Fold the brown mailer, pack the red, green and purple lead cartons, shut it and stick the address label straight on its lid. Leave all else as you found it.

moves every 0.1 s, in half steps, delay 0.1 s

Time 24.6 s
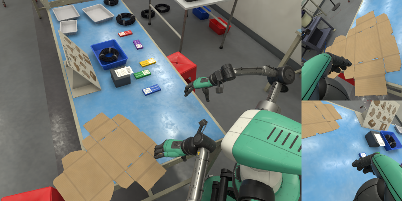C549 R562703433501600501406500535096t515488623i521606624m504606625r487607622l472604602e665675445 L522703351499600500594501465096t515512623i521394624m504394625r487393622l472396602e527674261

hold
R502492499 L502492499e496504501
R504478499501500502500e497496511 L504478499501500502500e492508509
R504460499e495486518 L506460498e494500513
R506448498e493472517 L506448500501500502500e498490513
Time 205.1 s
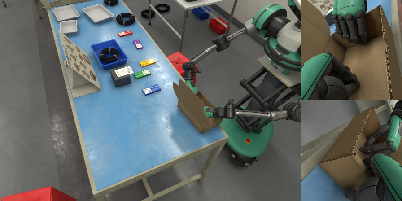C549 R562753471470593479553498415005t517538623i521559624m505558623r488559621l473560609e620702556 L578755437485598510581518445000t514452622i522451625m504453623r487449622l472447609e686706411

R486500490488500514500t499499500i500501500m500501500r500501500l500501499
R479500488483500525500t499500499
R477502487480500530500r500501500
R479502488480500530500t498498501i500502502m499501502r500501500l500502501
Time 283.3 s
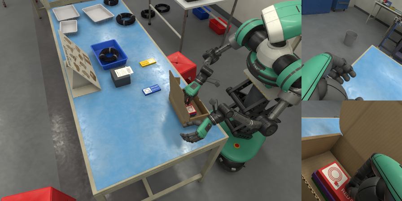C549 R560744458484598485428478434000t510544622i517549625m503550625r487551622l472553610e611731557 L543720391420555525526494596041t515481624i521425626m504425625r487425622l472422609e661738412

hold
Ri503486493
L498502501
L496504501
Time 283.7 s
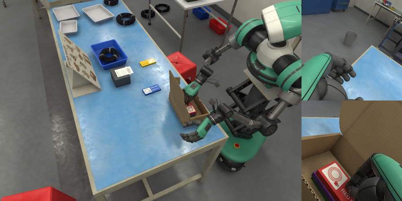C549 R560744458484598485428478434000t511545621i517550625m503550624r487551622l472553610e611731557 L543720392420555525526494596041t515481624i521425626m504425625r487425622l472422609e660738412

L496504499
Rt508525489
hold
hold
Rt508525488i503483493 L502500518
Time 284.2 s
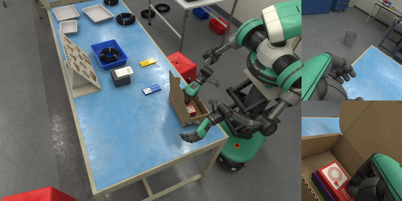C549 R560744458484598485428478434000t511546622i517551625m503550625r487551622l472553610e611731557 L542721392420555525526494596041t515481624i521425626m504425625r487425622l472422609e660738412

L507498534499500504500
Ri502482492 L518498536498502507500
R497516503 L527496531497504509500
L534496533497508509500
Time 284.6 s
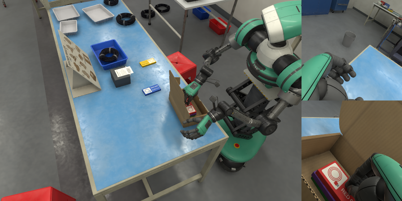C549 R560744458484598485428478434000t512547622i519551626m503550625r487551622l472553610e611731557 L544720397419553525527495596041t515481624i521425626m504425625r487425622l472422609e662740415

L533498542500514506500
Rt505521488i496485493 L527498552501518504500t500503500
Ri496486493 L518496555500522500500t501504500e526504489
Rt505521488i496485493 L508494546499528498500t501505500
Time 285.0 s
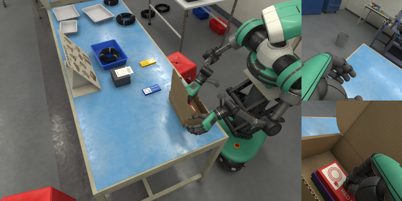C549 R560744458484598485428478434000t514548622i523549625m503549624r487551622l472553610e611731557 L551719404419549531535498594038t514478624i521425626m504425625r487425622l472422609e671743416

Ri496486493 L500492532501534496500
L497488524501536496500t501504501
Ri498486493 L495486523501538496500t501506501i500498500m500498500r500498500l500498500
Ri500486493 L495488523501538496500t501507501i500497500m500497500r500497500
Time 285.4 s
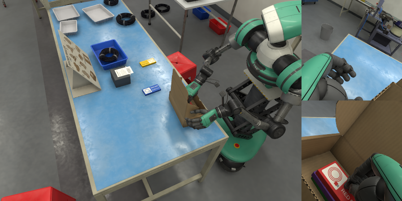C549 R560744458484598485428478434000t512550621i520548625m503550624r487551622l472553610e611731557 L553718412427550546552497585040t514481624i521425626m504425625r487425622l472422609e672741409

Rt506513494i500490496m502494498 L493488523503538495500t502509500l500498500
Rt503504498i501495499m501497500 L487490525502536493500t504509500
Rt502496501i502500501m500500501 L482492529500536494500t504510500
Rt501493501i502501500m500501501 L478496530499538496500t505509501
